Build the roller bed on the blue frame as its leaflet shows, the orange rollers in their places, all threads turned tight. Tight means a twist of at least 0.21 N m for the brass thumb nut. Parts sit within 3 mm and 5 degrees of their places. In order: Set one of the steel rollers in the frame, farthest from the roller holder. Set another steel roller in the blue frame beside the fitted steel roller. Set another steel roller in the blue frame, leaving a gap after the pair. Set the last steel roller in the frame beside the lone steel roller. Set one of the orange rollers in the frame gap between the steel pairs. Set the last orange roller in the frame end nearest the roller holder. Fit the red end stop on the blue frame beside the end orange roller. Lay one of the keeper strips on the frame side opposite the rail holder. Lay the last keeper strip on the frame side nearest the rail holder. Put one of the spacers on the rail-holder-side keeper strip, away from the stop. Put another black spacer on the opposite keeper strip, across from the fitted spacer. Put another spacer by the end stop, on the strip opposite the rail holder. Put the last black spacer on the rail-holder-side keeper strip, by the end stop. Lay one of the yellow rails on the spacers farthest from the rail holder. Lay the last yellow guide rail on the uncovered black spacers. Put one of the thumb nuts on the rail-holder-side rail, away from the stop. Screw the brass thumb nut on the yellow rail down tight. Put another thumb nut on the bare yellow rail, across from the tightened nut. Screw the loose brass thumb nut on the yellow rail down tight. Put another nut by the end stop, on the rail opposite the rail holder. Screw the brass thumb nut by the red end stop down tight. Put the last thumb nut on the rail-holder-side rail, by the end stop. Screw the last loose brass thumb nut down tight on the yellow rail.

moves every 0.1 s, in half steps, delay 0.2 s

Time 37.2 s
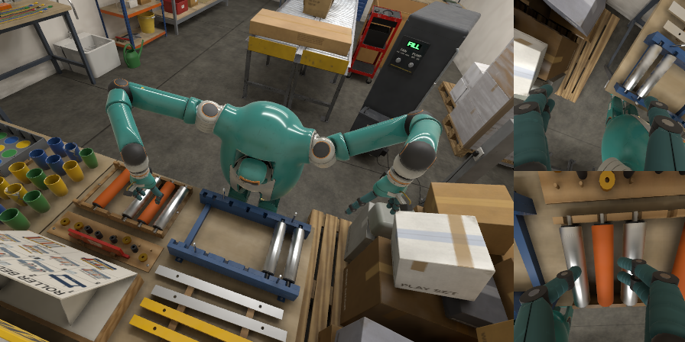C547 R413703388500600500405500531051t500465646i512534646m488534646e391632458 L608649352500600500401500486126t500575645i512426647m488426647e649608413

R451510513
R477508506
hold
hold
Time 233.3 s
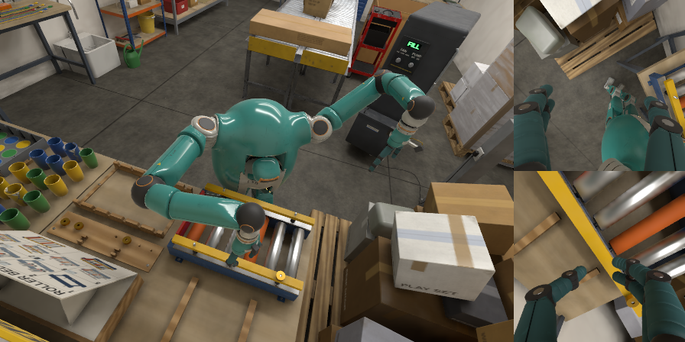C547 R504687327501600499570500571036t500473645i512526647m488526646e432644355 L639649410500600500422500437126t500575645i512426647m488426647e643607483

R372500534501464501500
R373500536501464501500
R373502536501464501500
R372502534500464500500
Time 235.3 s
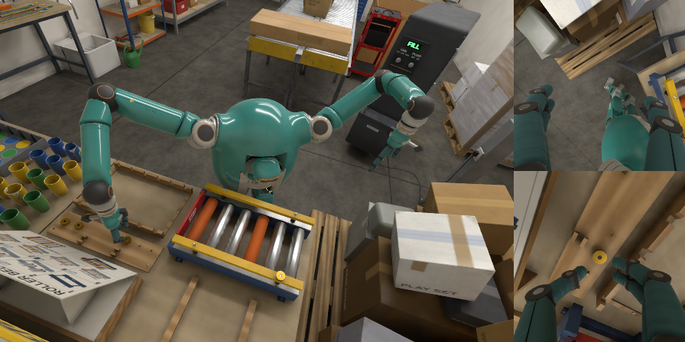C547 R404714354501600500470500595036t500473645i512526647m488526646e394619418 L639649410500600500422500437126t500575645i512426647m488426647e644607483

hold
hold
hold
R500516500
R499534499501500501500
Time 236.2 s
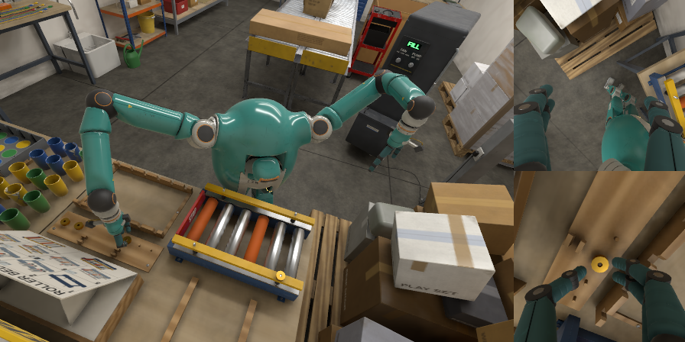C547 R403723354500600501470499595035t500473645i512525647m488526646e393622414 L639649410500600500422500437126t500575645i512426647m488426647e644607483

R501514501t500501500i500497499m500499500
Rt500501500i500499500m500500501
Rt500505499i500495499m500496499
Rt500509498i500493499m500493499
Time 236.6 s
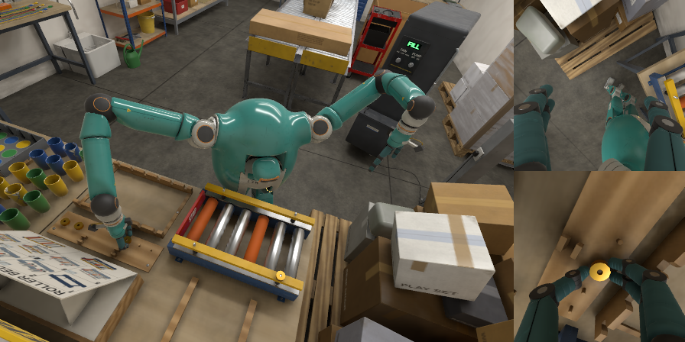C547 R403726354500600501470499595027t500477645i512520646m488522646e393623412 L639649410500600500422500437126t500575645i512426647m488426647e644607483

Rt500509497i500493498m500493498
Rt500506498i500496499m500497499
R500494500m500497499
R500472500i500496499
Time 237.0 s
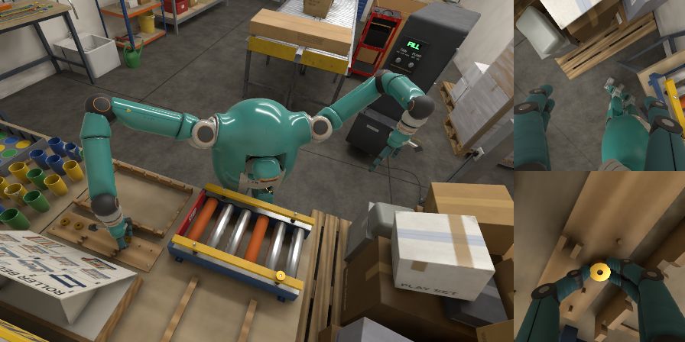C547 R403726354500600501470499595021t500480645i512517646m488519646e393623412 L639649410500600500422500437126t500575645i512426647m488426647e644607483

R500444500m500496499
R501416499t500506498
R506398500i500495499
R520394497t500507498m500495499e506478540
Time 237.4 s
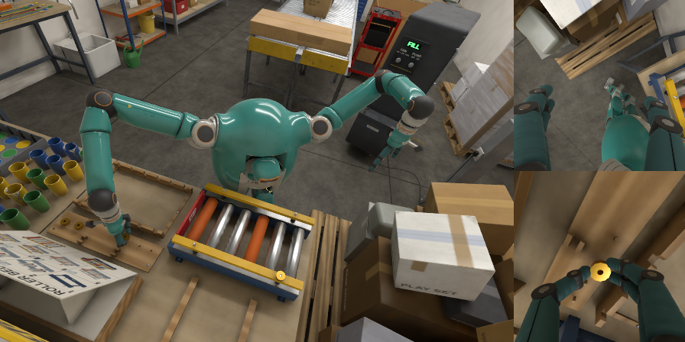C547 R403716354500600501470499595021t500480645i512518646m488519646e394619417 L639649410500600500422500437126t500575645i512426647m488426647e644607483

R537402494500496500500t500508498i500494498m500494498
R552418489500480500500
R562436488500458500500i500493498
R575458486500430500500
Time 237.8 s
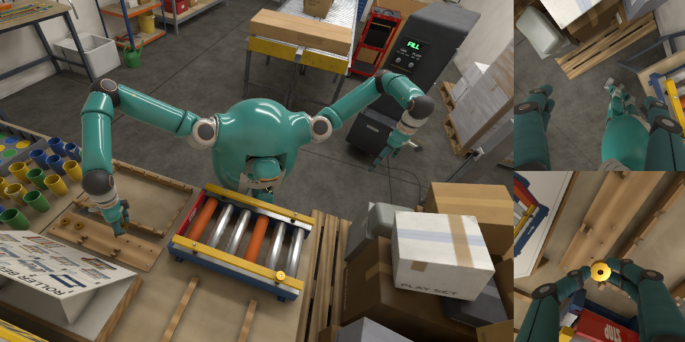C547 R411695353499600500464500593021t500480645i512517646m488519646e395615423 L639649410500600500422500437126t500575645i512426647m488426647e643607483

R586472483500408500500
R604486481500398500500
R618494478500398500500
R628498477500398500500
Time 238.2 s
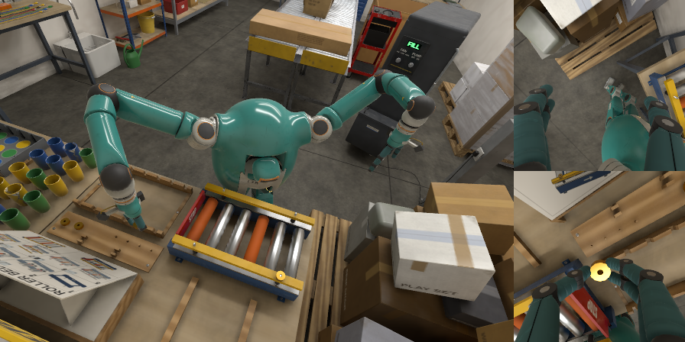C547 R429688350499600500417499555021t500480645i512517646m488519646e394620415 L639649410500600500422500437126t500575645i512426647m488426647e643607483

R630498478500398500500
R631500485501400499500e534558379
R631500491501400499500
R631500497500400500500
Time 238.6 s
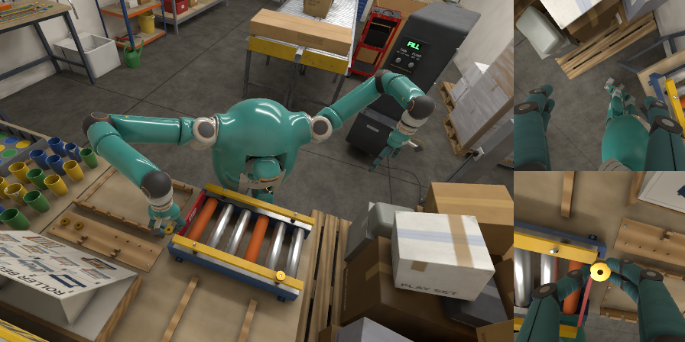C547 R457688346499600500401499483021t500480645i512517646m488519646e398633390 L639649410500600500422500437126t500575645i512426647m488426647e644607483

R632502505500400500500
R630500512500398500500
R626500519500398500500e599526409
R625500526500396500500e606512422
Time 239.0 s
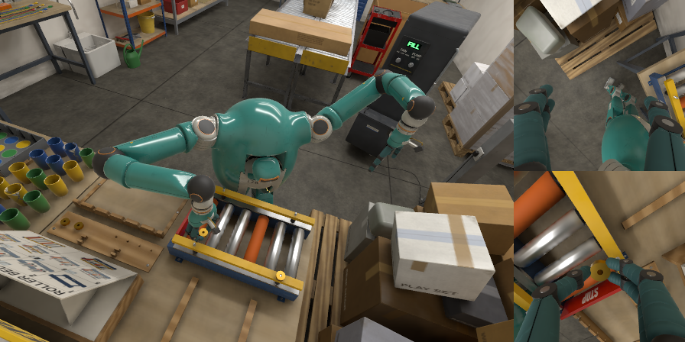C547 R485688347499600500440499420021t500480645i512517646m488519646e415643366 L639649410500600500422500437126t500575645i512426647m488426647e644607483

R625500532500396500500e611496435
R625498538501396499500e618492444
R624502545503398500500e621486456
R621502548501400501500e624482467
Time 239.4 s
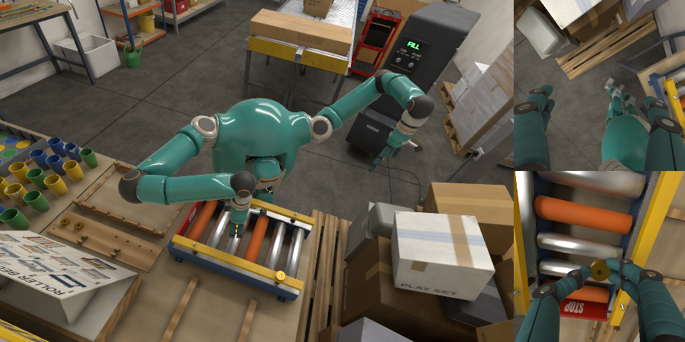C547 R512688353500600499512499401021t500480645i512517646m488519646e439643352 L639649410500600500422500437126t500575645i512426647m488426647e643607483

R620498549500400500500e628486480
R620502552500400500500
R621502551500400500500
R618500548501402499500
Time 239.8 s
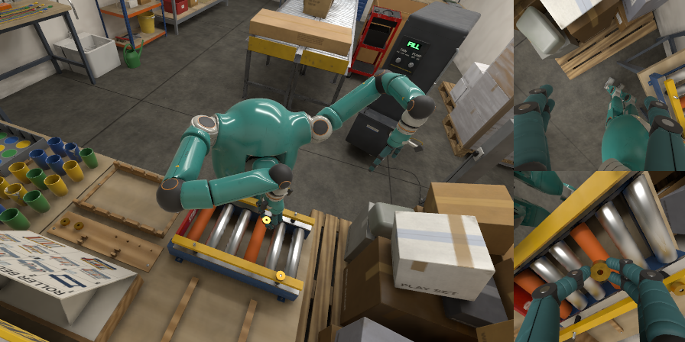C547 R538689364499600499576500435021t500480645i512517646m488519646e467641347 L639649410500600500422500437126t500575645i512426647m488426647e644607483

R607500545501410499500
R578504534500432500500
R547508521500458500500
R521506507501480499500
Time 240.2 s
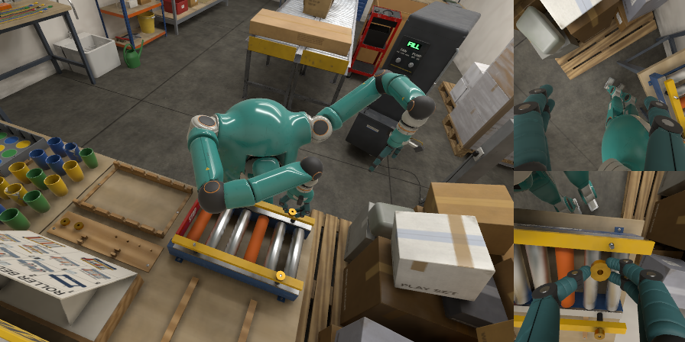C547 R560689374499600499600501493021t500480645i512517646m488519646e491642350 L639649410500600500422500437126t500575645i512426647m488426647e644607483

hold
hold
hold
hold
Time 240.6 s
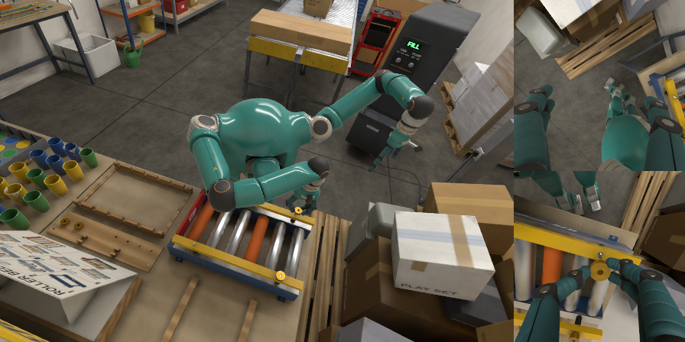C547 R563690375500600500600500502021t500480645i512517646m488519646e494643351 L639649410500600500422500437126t500575645i512426647m488426647e644607483

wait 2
R500502503
R500504506
R502508507
R500510506
R500510506
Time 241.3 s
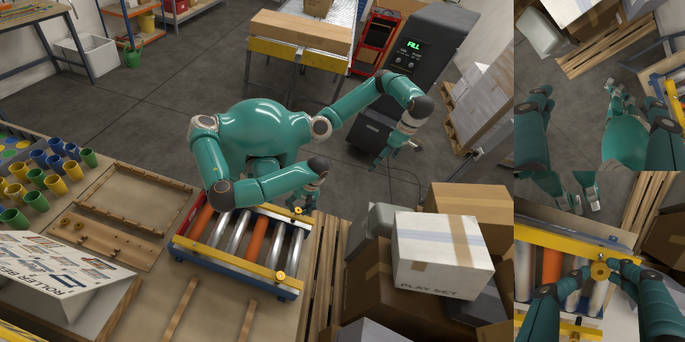C547 R563690375500600500600500502021t500480645i512517646m488519646e494643351 L639649410500600500422500437126t500575645i512426647m488426647e644607483

R500510506
R500510506
R501510504
R501510501
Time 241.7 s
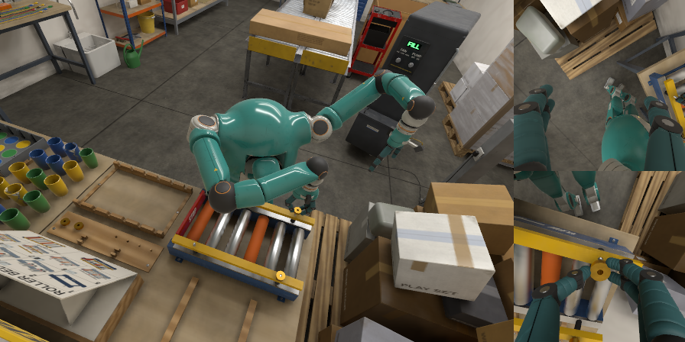C547 R563693377500600500600500502021t500480645i512517646m488519646e494644351 L639649410500600500422500437126t500575645i512426647m488426647e644607483

R501512501
R500512500
R500512500
R500510500
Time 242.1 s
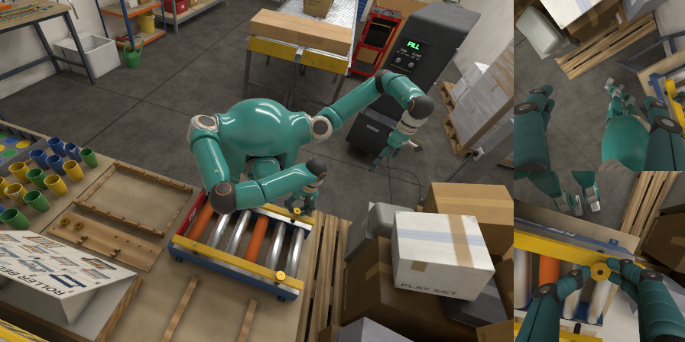C547 R563695377500600500600500502021t500480645i512517646m488519646e495646351 L639649410500600500422500437126t500575645i512426647m488426647e644607483

R500508500t500508497i500493497m500495499
hold
R500502500
hold
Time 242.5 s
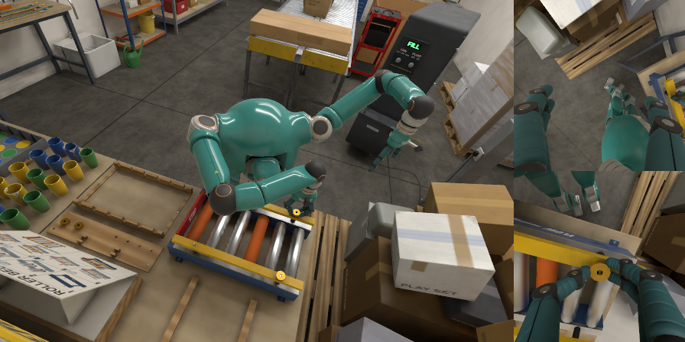C547 R563697377500600500600500502021t500480645i512517646m488519646e494647351 L639649410500600500422500437126t500575645i512426647m488426647e644607483

hold
R500502500500530500500t500515494i500489496m500491497
R503502500499576499500t500521491i500485494m500486495
R503502500499606499500i500484494
R503500500499616499500t500522490m500486495
R501500499499618499500
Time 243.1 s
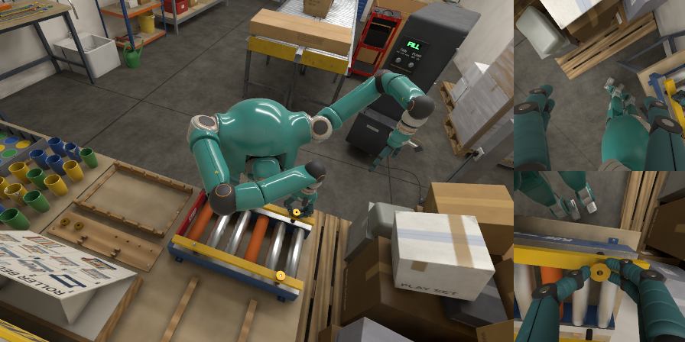C547 R563697377500600500594500467019t500481645i512516645m488518646e494646351 L639649410500600500422500437126t500575645i512426647m488426647e644607483

R501500499499618499500
R501500499499618499500
R501500499499618499500
R501500499499618499500
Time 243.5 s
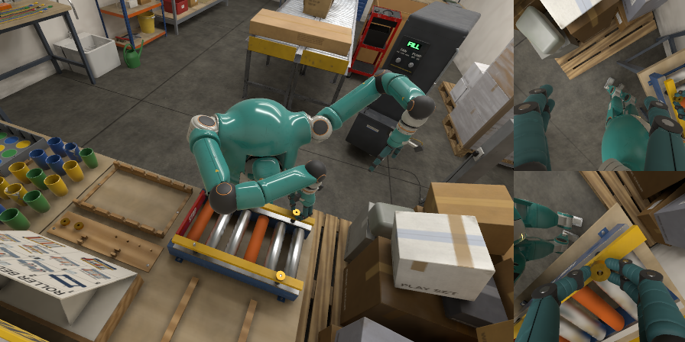C547 R563697377500600500536500407019t500481645i512516645m488518646e495645351 L639649410500600500422500437126t500575645i512426647m488426647e644607483

R500500497499616499500
R499500499499616499500
R499500499499618499500t500518492i500487495m500488496
R499500499499618499500t500520491i500485494m500486495
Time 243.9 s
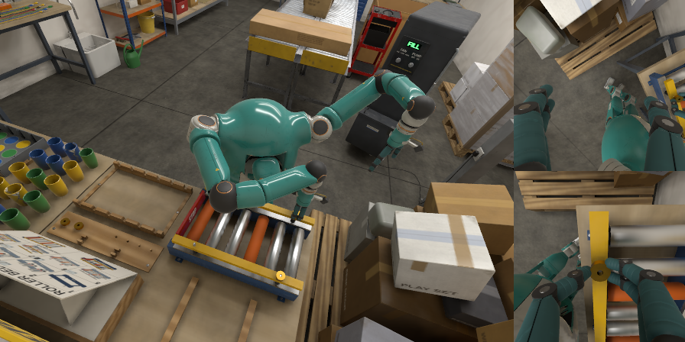C547 R563697377500600500453500412019t500481645i512516646m488518646e495644351 L639649410500600500422500437126t500575645i512426647m488426647e644607483

R500500500499618499500
R500500500499618499500
R500500500499618499500
R499500501499616499500
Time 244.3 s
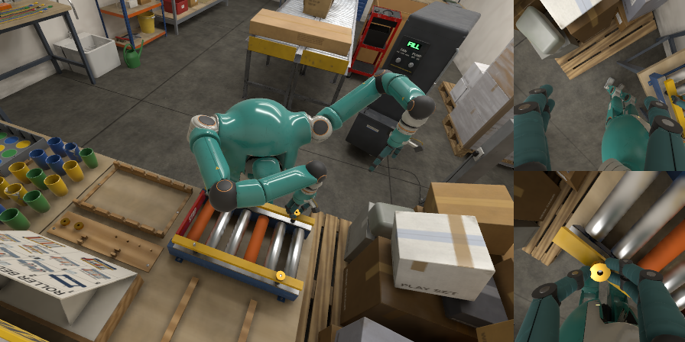C547 R563697377500600500402500478019t500481645i512516646m488518646e494642351 L639649410500600500422500437126t500575645i512426647m488426647e644607483

R499500501499616499500
R499500501499618499500
R499500501499618499500
R501500501499618499500
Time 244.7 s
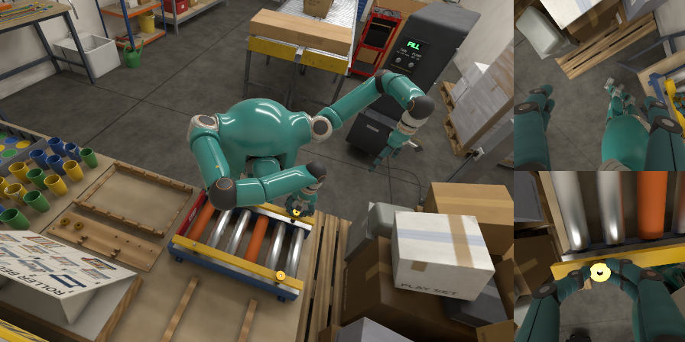C547 R563697377500600500420500560019t500481645i512516646m488518646e494640351 L639649410500600500422500437126t500575645i512426647m488426647e644607483

R501500501499618499500
R501500501497616497500
R501500501497616497500
R501500501499618499500t500510496i500493497m500493498
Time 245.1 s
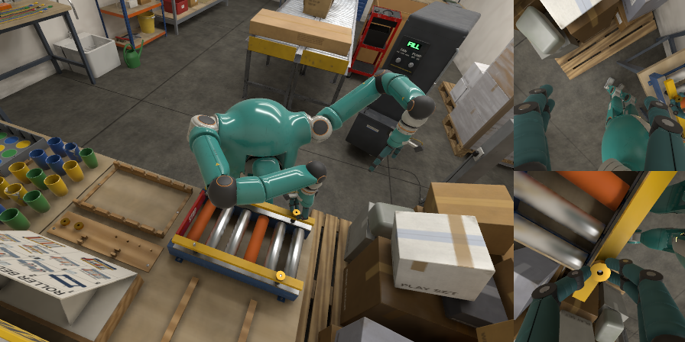C547 R563697377500600500493500600019t500481645i512516646m488518646e494638352 L639649410500600500422500437126t500575645i512426647m488426647e644607483

R501500501499616499500t500499500i500501500m500500501
R503500500499558499500t500499500i500502500m500502500
R501500499500464500500t500498500i500503500m500503500
R501500499501400501500t500497499i500504500m500504499
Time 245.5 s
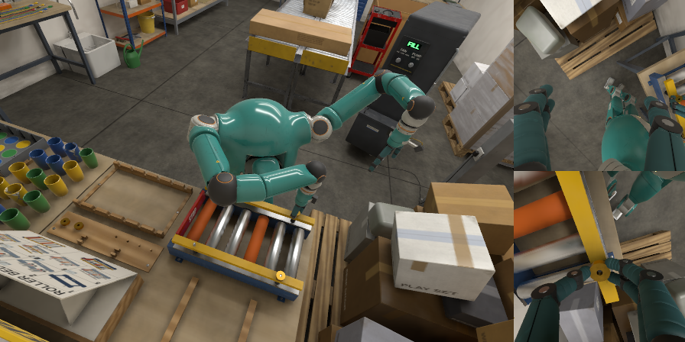C547 R563697377500600500568500574022t500479645i512517646m488519646e494635352 L639649410500600500422500437126t500575645i512426647m488426647e644607483

R501500499501380501500m500504500
R500500500501378501500t500498500i500503500
R499500501500378503500t500499500i500501500
R499500501500378503500i500503500
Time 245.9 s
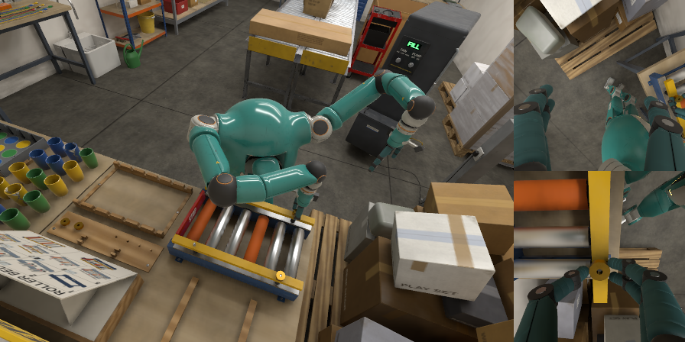C547 R563697377500600500505500600029t500476644i512521646m488522646e494638351 L639649410500600500422500437126t500575645i512426647m488426647e644607483

R501500501501378501500t500499501i500503501m500501501
R501500499501380501500
R500500500501380501500
R500500500501378501500i500501500m500501500
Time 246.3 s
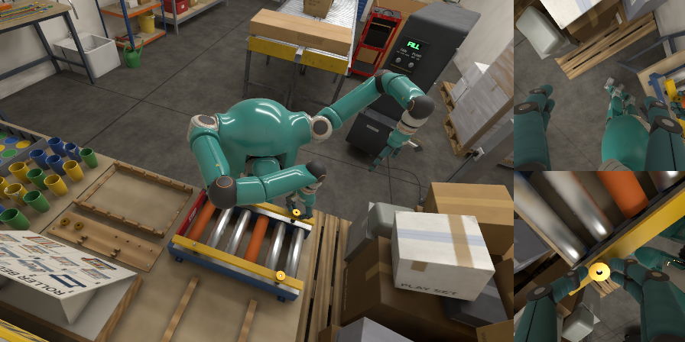C547 R563697377500600500425500566032t500475645i512523646m488524646e494640351 L639649410500600500422500437126t500575645i512426647m488426647e644607483

R500500500501378501500
R500498500500380503500
R500498500500378503500
R500500500501378501500
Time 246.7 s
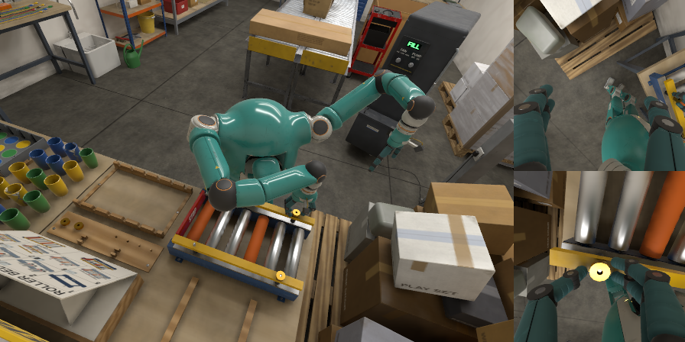C547 R563697377500600500401500484033t500474646i512525646m488525647e494642351 L639649410500600500422500437126t500575645i512426647m488426647e644607483

R500502500501378501500
R500500500501380501500
R500500500501378501500
R500500500501378501500
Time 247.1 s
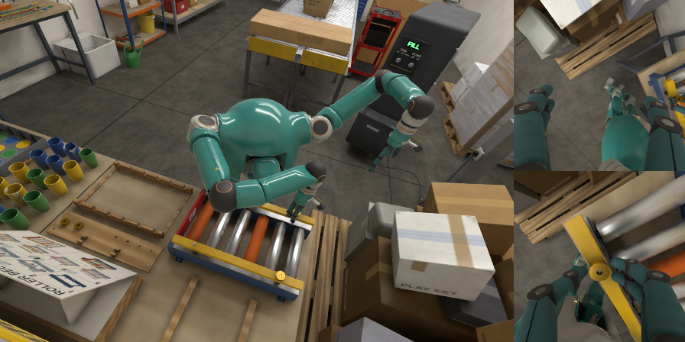C547 R563697377500600499450499413034t500474646i512525646m488525647e494644351 L639649410500600500422500437126t500575645i512426647m488426647e644607483

R500500500500378503500
R500498500500378503500
R501500501503380503500t500501500m500499500
R501500501503380503500t500505500i500495500m500495500
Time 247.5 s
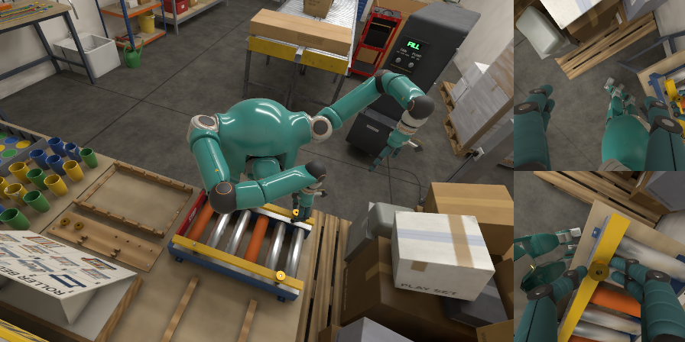C547 R563697377500600499537499407034t500474646i512525646m488525647e495645351 L639649410500600500422500437126t500575645i512426647m488426647e644607483

R500500500501378501500
R499500499501378501500t500505500m500495500
R499500499501380501500t500500499i500495500m500495500
R500500500500442500500t500504498i500498499m500497499
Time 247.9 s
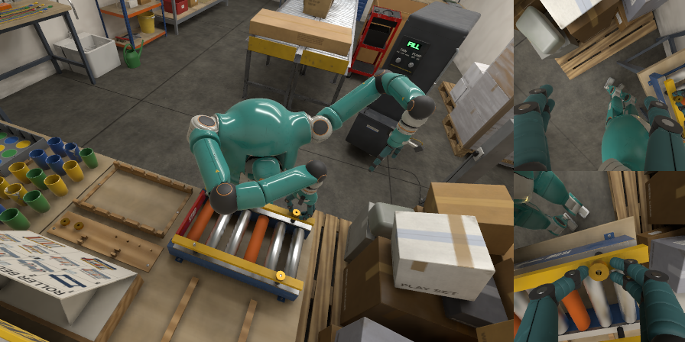C547 R563697377500600500596500470027t500477646i512521646m488521647e495646351 L639649410500600500422500437126t500575645i512426647m488426647e644607483

R501500499499536499500t500513495i500492497m500491497
R500500500499600499500t500523491i500486494m500485494
R501498501499618499500t500529486i500481492m500480491
R503498500499622499500i500481492
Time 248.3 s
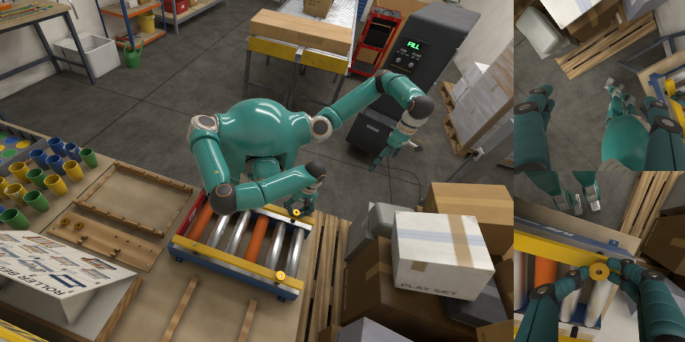C547 R563697377500600500599500485020t500479645i512517645m488517646e494646351 L639649410500600500422500437126t500575645i512426647m488426647e644607483

R503498500499624499500t500526487m500481492
R503498500500624497500t500525488i500482493m500482493
R503498500499622496500t500524489m500483493
R501498499497622497500t500523489i500483493
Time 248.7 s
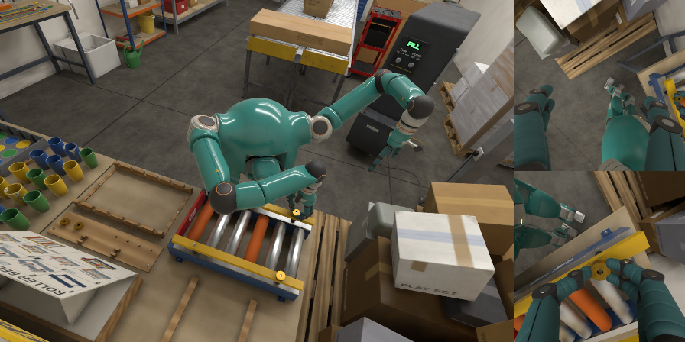C547 R563697377499600500551500414018t500481644i512517645m488516645e495645351 L639649410500600500422500437126t500575645i512426647m488426647e643607483

R501498499499622499500t500523490
R501498499499624499500i500483494m500484494
R501498499499624499500
R501498499499622499500
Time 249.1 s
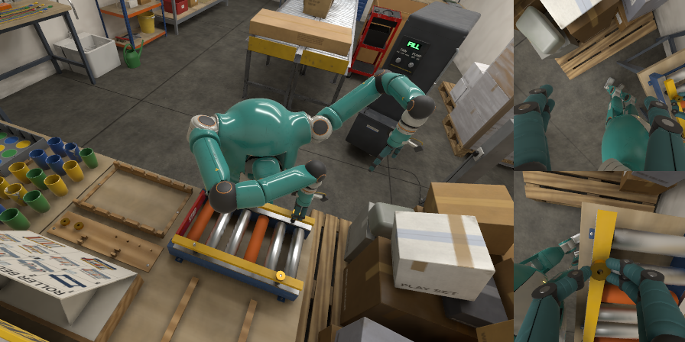C547 R563697377500600500465500406018t500481644i512517645m488516646e495644351 L639649410500600500422500437126t500575645i512426647m488426647e644607483

R500498497499622499500t500521491
R500498497497622497500t500520491i500484493m500484494
R499498499497622497500t500519492i500485494m500485495
R499498499499620499500m500486495
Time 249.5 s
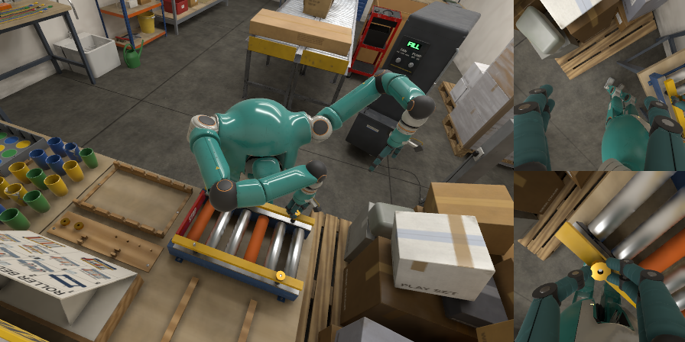C547 R563697377500600500405500469018t500482645i512517646m488517646e494642351 L639649410500600500422500437126t500575645i512426647m488426647e644607483

R499498499499622499500t500518492
R499498499499622499500i500486494m500487495
R500498500499622499500t500518493
R500498500499622499500
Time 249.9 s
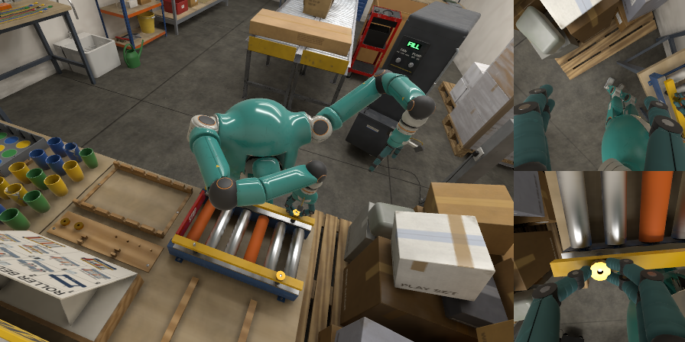C547 R563697377500600499416500554018t500481645i512517646m488517646e494640351 L639649410500600500422500437126t500575645i512426647m488426647e644607483

R499498501499620499500
R499498501499622499500t500517493i500487495m500488496
R500498500499620499500
R500498500497620497500t500517493m500489496
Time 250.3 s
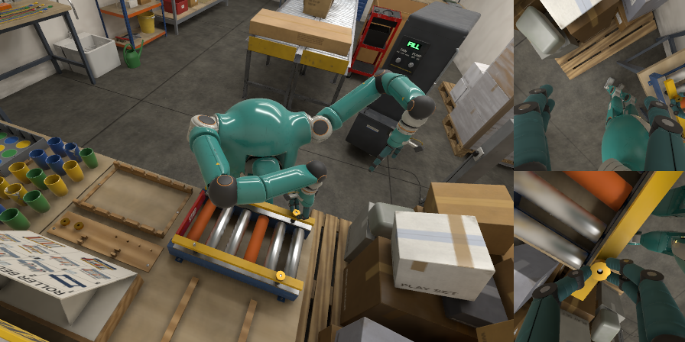C547 R563697377499600500490500599019t500481645i512517646m488517646e494637352 L639649410500600500422500437126t500575645i512426647m488426647e644607483

R500498500497620497500t500516494i500488496
R501498501499594499500t500508497i500494498m500495498
R501498501500546500500t500499500i500501500m500501500
R501498501500514500500t500499500i500502500m500502500
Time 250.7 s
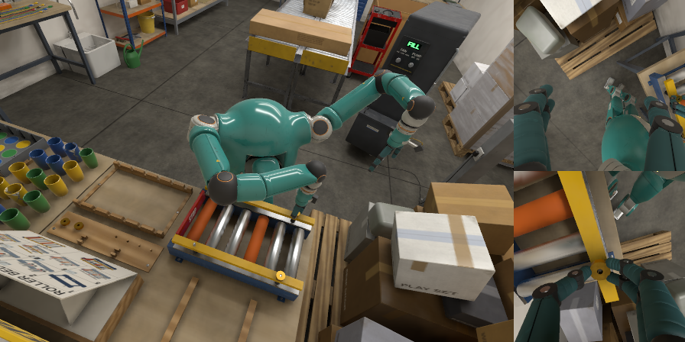C547 R563697377500600499569501572019t500481645i512517646m488517646e494634352 L639649410500600500422500437126t500575645i512426647m488426647e644607483

Rt500498500i500503500m500503500
Rt500497500i500504500m500504500
R500500500t500496499i500505500m500506500
Rt500496499
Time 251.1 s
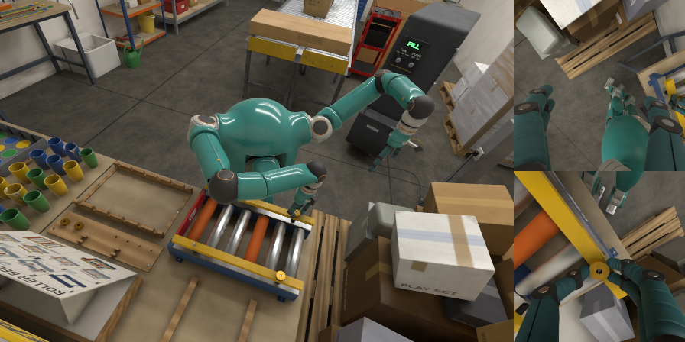C547 R563697377499600499577501563024t500478646i512519646m488519646e494634352 L639649410500600500422500437126t500575645i512426647m488426647e644607483

Rt500498500i500503501
hold
R500500500500502500500i500502501
R500500500500472500500i500501500
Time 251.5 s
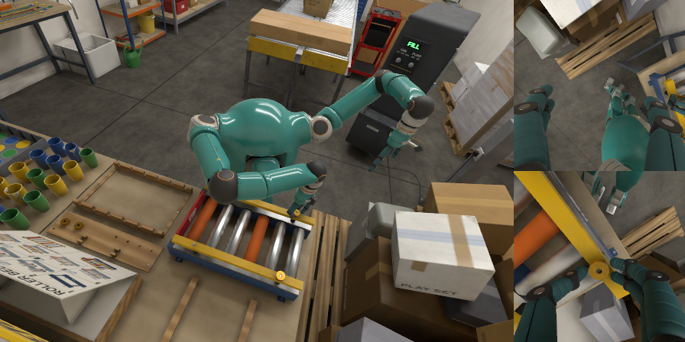C547 R563697377499600499577501564033t500474645i512524647m488524646e494634352 L639649410500600500422500437126t500575645i512426647m488426647e644607483

R500500500501422501500
R500500500501388501500
R500500500501380501500
R500500500501378501500
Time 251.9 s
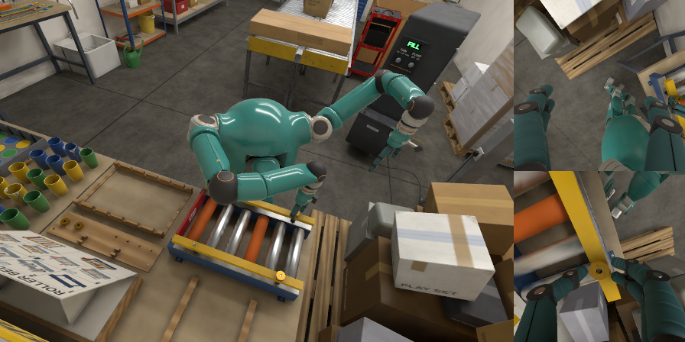C547 R563697377500600499540501592034t500474645i512525647m488524646e494636352 L639649410500600500422500437126t500575645i512426647m488426647e644607483

R500500500501376501500
R500500500501378501500
R499500501500380503500
R500500500500378503500
